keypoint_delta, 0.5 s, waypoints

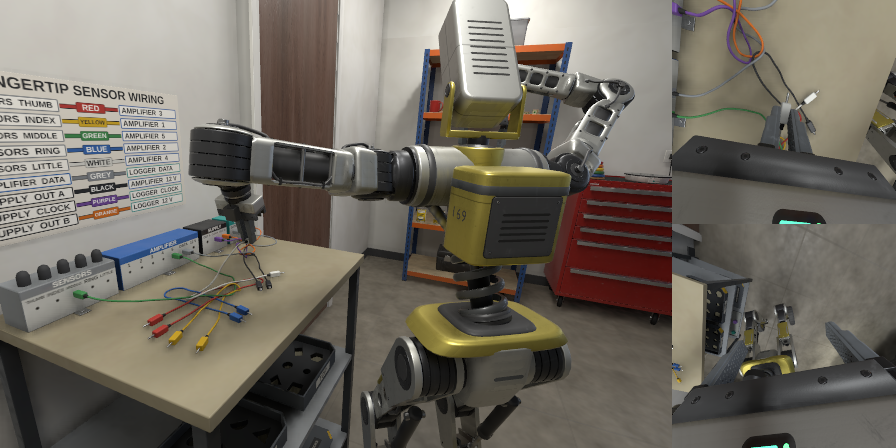R 420 37 988, 0 100 0, 98 0 19, 110. L -218 277 834, 11 95 29, 93 0 -36, 12. Base. Camera 388, 1 27 96, 100 -4 0

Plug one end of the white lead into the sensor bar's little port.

R500499500 L428468429441501519462501483 B500500500
